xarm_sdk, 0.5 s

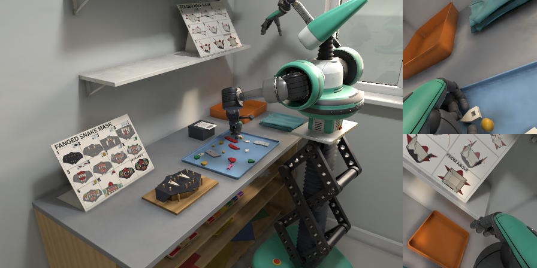R 508 -334 570, 0 0 -100, 99 10 0, 96, tips 15 -12 123, 21 106 124, 4 106 125, -13 107 122, -28 104 102. L 504 -37 0, 0 -1 -100, -48 88 -1, 14, tips 17 -27 107, 18 -67 107, 6 -44 74, -10 -40 66, -21 -39 59. Base. Camera -637 1414 827, 65 -65 -40, -71 -70 -2
right.set_servo_cartesian([508.5, -333.6, 569.6, -179.9, 0.1, 95.8])
right.set_gripper_position(850)
right.move_thumb(15.0, -12.0, 123.1)
right.move_index(21.1, 105.7, 124.2)
right.move_middle(4.0, 106.3, 125.3)
right.move_ring(-12.5, 106.7, 121.6)
right.move_little(-28.2, 104.4, 102.2)
left.set_servo_cartesian([504.2, -36.9, -0.3, -179.6, -0.1, -151.2])
left.set_gripper_position(122)
left.move_thumb(17.0, -26.7, 106.5)
left.move_index(17.6, -67.0, 107.4)
left.move_middle(6.5, -44.0, 74.1)
left.move_ring(-9.7, -39.7, 65.9)
left.move_little(-21.1, -38.7, 59.4)
base.move(0.0, 0.0, 0.0)

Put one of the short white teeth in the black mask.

right.set_servo_cartesian([508.7, -333.7, 569.6, -179.9, 0.1, 95.9])
left.set_servo_cartesian([503.0, -37.3, -0.7, -179.7, -0.1, -151.2])
left.set_gripper_position(39)
left.move_thumb(17.0, -31.7, 106.5)
left.move_index(17.7, -59.4, 107.4)
left.move_middle(6.5, -44.0, 74.2)
left.move_ring(-9.7, -39.6, 65.7)
left.move_little(-20.9, -38.6, 59.4)
base.move(0.2, 0.3, 0.0)
